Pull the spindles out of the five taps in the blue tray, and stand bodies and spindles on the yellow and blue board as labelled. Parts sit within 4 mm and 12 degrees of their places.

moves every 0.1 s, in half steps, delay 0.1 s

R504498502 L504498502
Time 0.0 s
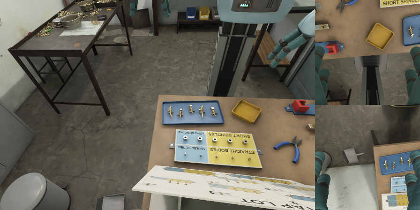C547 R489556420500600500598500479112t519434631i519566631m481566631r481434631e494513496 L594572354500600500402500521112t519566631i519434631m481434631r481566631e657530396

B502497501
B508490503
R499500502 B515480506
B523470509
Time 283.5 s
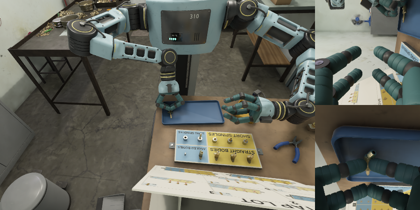C547 R505637367503584446600500507001t519492609i519509610m481506607r481494608e432563390 L552610345401500511500600500016t519516631i519484631m481485631r481515631e640591405

hold
R499496502
R499490502
R499476502
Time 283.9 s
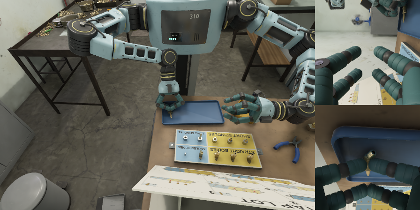C547 R505637367503584446600500507001t519492609i519509610m481506607r481494608e432563389 L552610345401500511500600500016t519516631i519484631m481485631r481515631e640591405

R497462501501502498500
R497448501507510494500
R500444500519524487500
R504448495539552474500
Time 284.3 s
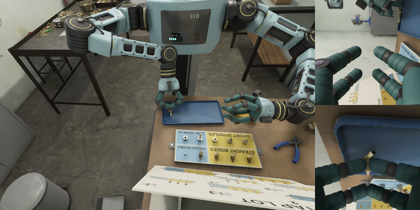C547 R505632367503585447600499505001t519492609i519509610m481506607r481494608e431560391 L552610345401500511500600500016t519516631i519484631m481485631r481515631e640591405

R510454492553582461500
R519462487556608455500
R525468485553624456500
R530472483545634464500
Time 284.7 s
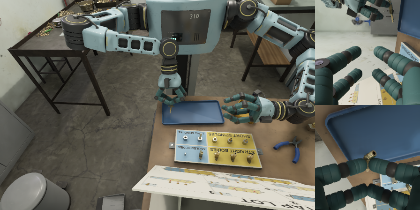C547 R506625366503594467594486468001t519492609i519509610m481506607r481494608e430559392 L552610345401500511500600500016t519516631i519484631m481485631r481515631e640591405

R530474483540638470500e536508479
R530476483532640478500e541500479
R531476486527642484500e544490481
R529476485520644490500e543488483
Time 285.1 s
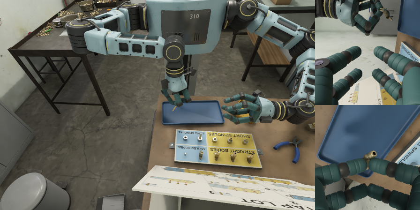C547 R511621364503599488544488411001t519492609i519509610m481506607r481494608e435561388 L552610345401500511500600500016t519516631i519484631m481485631r481515631e640590405

R531474486516644494500
R529474485511644494500 L496500500
R529476485509644495500 L493502501
R529476485506644496500 L491502500
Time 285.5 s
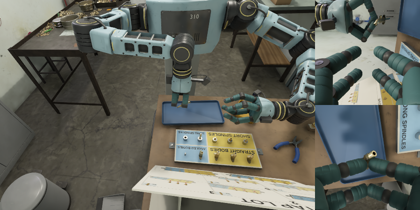C547 R516618361502600497469497405001t519492609i519509610m481506607r481494608e441559386 L552610345401500511500600500016t519516631i519484631m481485631r481515631e640591405

R531478486504644495500 L490504502
R531482486503644493500 L490504502
R532486484501644489500e523482498 L490504502
R534490485502644486500e518482499 L490504502
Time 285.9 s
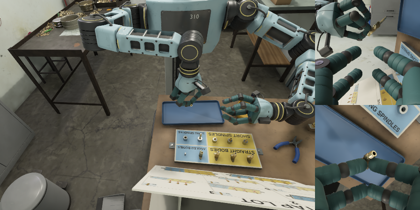C547 R521614359502600499411501455001t519492609i519509610m481506607r481494608e447557384 L551611345401500511500600500016t519516631i519484631m481485631r481515631e640591405

R534490483505644480500 L491504500
R534492485509644476500 L491504500
R533492482512644468500 L491504500
R530492483519642463500t500504497i500492493 L488504501
